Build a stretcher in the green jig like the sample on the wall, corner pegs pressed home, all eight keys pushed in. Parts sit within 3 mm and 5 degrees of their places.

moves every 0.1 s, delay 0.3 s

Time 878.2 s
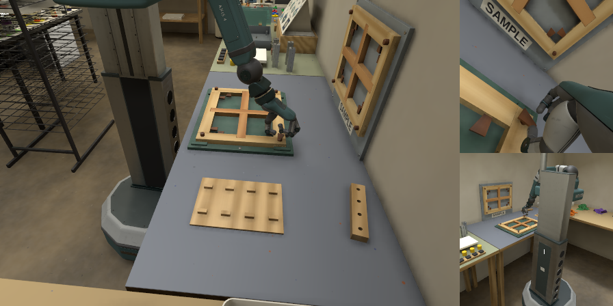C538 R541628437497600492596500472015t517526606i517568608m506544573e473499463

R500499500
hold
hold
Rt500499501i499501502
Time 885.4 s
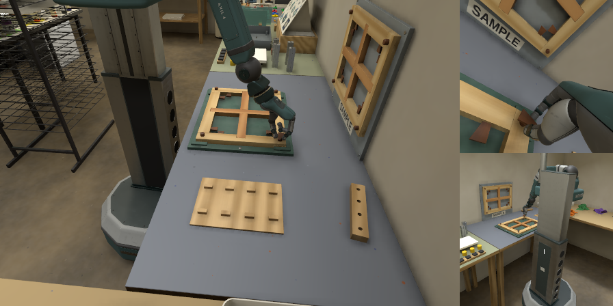C538 R541626437500600498593499463003t515534624i516561625m506544573e473497463

R470512528490484502500
R473516525491485502500
R481518518494490502500
R490515509497495501500
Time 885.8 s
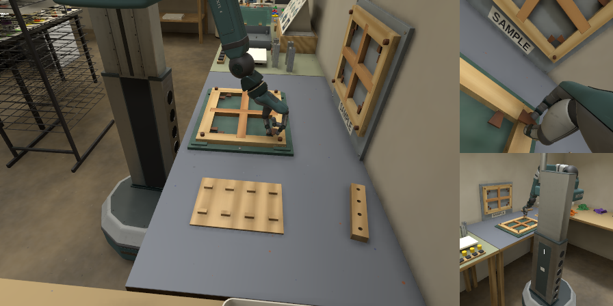C538 R533627444499599488598499479003t515534624i516561625m506544573e474494465

R497511503
R500505501
hold
hold
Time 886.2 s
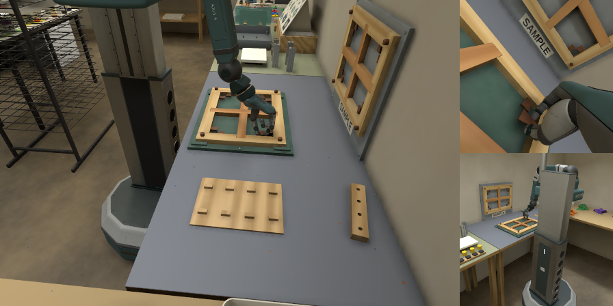C538 R528634449499598482599499489003t515534624i516561625m506544573e475498467

hold
R500501500
R500502499500500501500
hold
R500500498
hold
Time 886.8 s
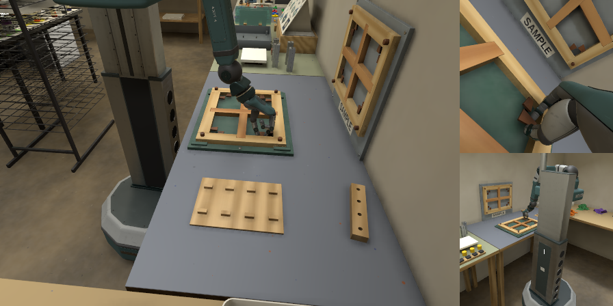C538 R528634449499598482599499488003t515534624i516561625m506544573e475498467

R500500498
hold
hold
hold
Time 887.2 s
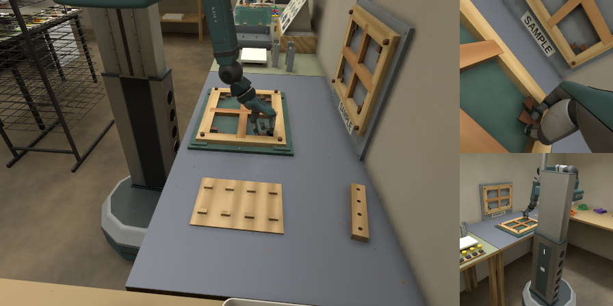C538 R528635448498598482599500488003t515534624i516560625m506544573e474498467

R500500501
hold
R500500501501501500500
R500500500502502500500
R500500500502503500500
R499500499502503500500
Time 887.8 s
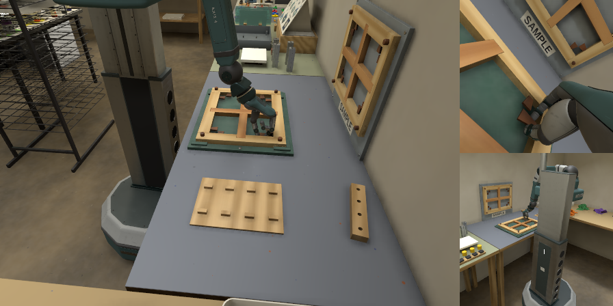C538 R528635448498598482599500488003t515534624i516560625m506544573e474498467

hold
R500500500
hold
hold
